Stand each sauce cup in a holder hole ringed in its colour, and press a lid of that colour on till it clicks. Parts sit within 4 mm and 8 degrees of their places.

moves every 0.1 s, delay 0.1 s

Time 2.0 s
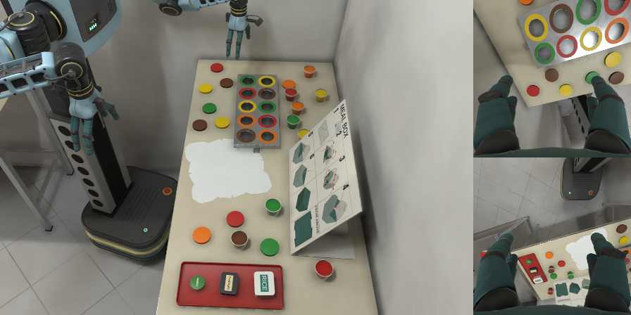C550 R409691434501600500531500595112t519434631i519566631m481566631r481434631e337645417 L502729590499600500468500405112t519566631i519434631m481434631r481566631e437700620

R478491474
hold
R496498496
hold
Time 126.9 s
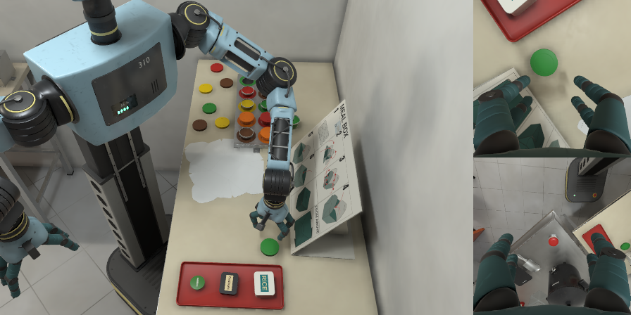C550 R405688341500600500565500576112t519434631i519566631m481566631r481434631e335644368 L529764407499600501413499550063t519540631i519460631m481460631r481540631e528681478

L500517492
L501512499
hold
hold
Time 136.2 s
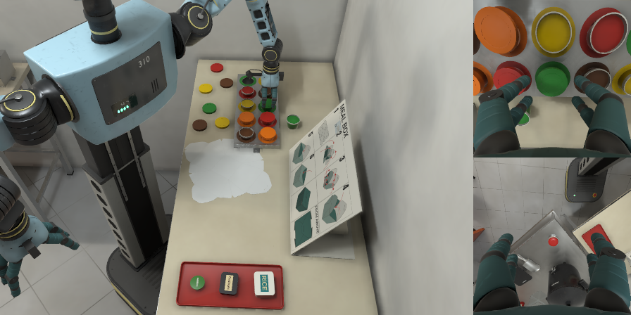C550 R406688342500600500565500576112t519434631i519566631m481566631r481434631e335644368 L532762552500600500502500600064t519540631i519460631m481460631r481541631e503638553

L513493471
L512498473
L510500478
L506500487
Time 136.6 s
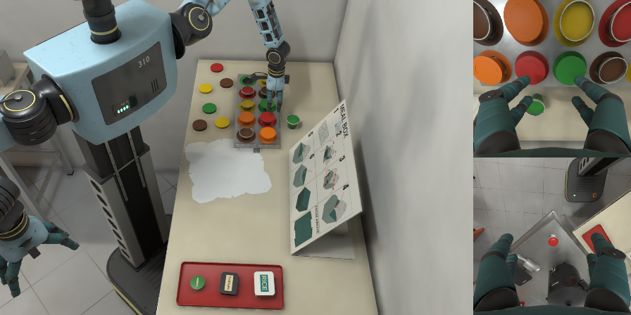C550 R406688342500600500565500576112t519434631i519566631m481566631r481434631e335644368 L537760543500600500502500600064t519540631i519460631m481460631r481541631e504636552

hold
hold
hold
hold
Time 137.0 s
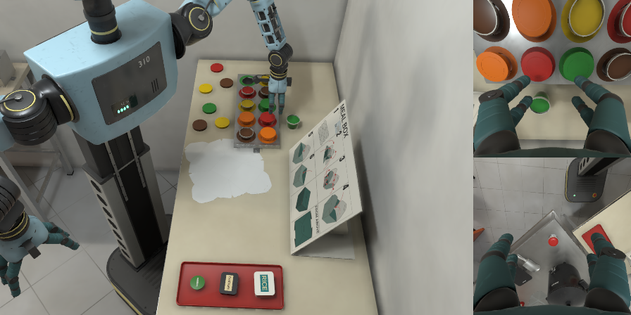C550 R406688342500600500565500576112t519434631i519566631m481566631r481434631e335644368 L538760540500600500502500600064t519540631i519460631m481460631r481541631e505637551

B499500501
B493504507
B481509518
B468515531
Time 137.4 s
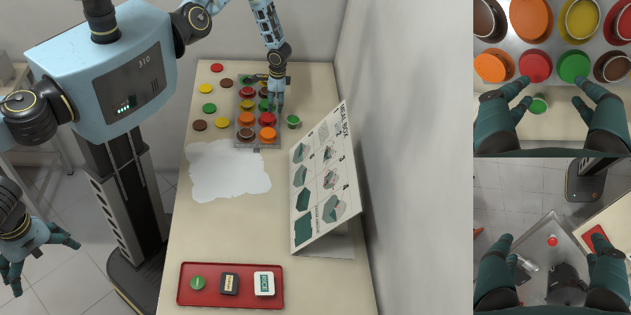C550 R407688342500600500564500577112t519434631i519566631m481566631r481434631e335644369 L536759543500600500500500600064t519540631i519460631m481460631r481541631e504637553

B457519541
B450523547
B447524550
B449523549
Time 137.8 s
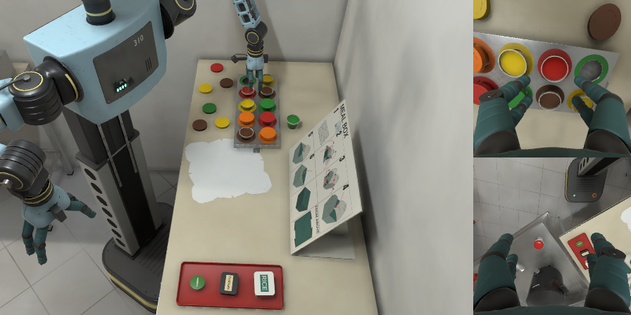C550 R412687363500600499554500584112t519434631i519566631m481566631r481434631e337644378 L514760578500600500488500599064t519540631i519460631m481460631r481541631e484636580

B455520544
L501498495501500500500 B464516535
B475511524
B488505511
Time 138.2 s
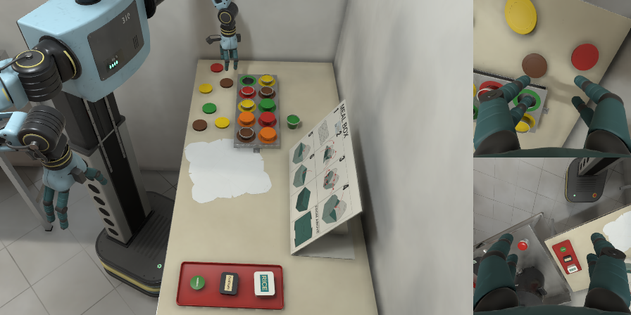C550 R414687381500600499543501590112t519434631i519566631m481566631r481434631e340644386 L490760608500600499476501597064t519540631i519460631m481460631r481541631e458636607

hold
hold
hold
hold
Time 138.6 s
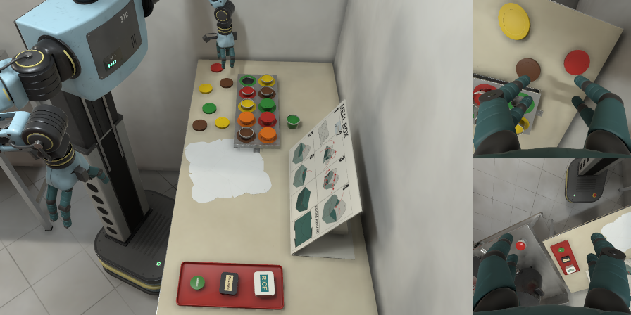C550 R416688381500600500542500591112t519434631i519566631m481566631r481434631e340644387 L488760608500600500475500597064t519540631i519460631m481460631r481541631e454637611

hold
L505500493500502499500t499498500i500502500m500502500r500498500
L516500481500503499500t499497500i500505500m500504500r500496500
L528500467500504500500t500498500i500502500m500502500r500498500
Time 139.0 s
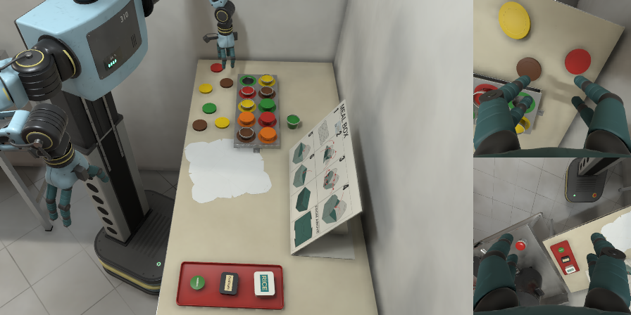C550 R415688382500600499542500591112t519434631i519566631m481566631r481434631e340644388 L489760607500600500476500597063t519540631i519461631m481460631r481540631e454637610

L536500458500504500500t500496500i500506500m500505500r500495500
L539501454500504500500t501500500i500499500m500499500r500500499
L540501453500504500500t500501500m500499500
L540501454500505499500
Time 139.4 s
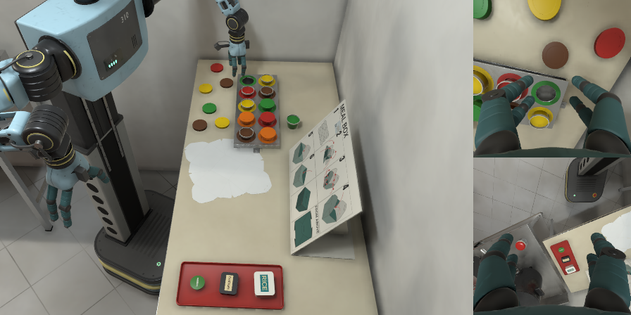C550 R415688381500600500542500591112t519434631i519566631m481566631r481434631e340644388 L502760593500600500481500598057t519537631i519464631m481463631r481537631e460642609

L540501454500505499500r500501500
L539502454500504499500
L539502453500504500500
L539501453500504500500
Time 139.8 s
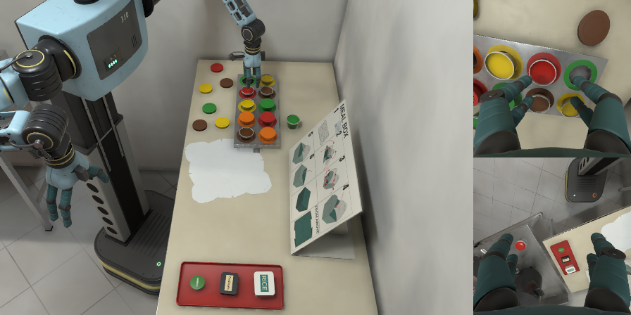C550 R415688382500600500542500591112t519434631i519566631m481566631r481434631e340644388 L517761576500600500486500599060t519538631i519462631m481462631r481538631e469652605

L540501453500505499500
L539501454500504499500
L539501454500504499500e529522467
L539501454500504499500e530520462
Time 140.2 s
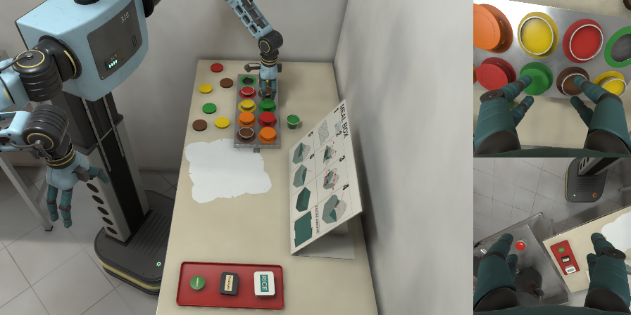C550 R415688381500600500542500591112t519434631i519566631m481566631r481434631e340644388 L532762559499600500492500600060t519538631i519462631m481462631r481538631e479662597

L539501454500505499500
L539501454500505499500
L538501455500505499500
L531502463500504499500
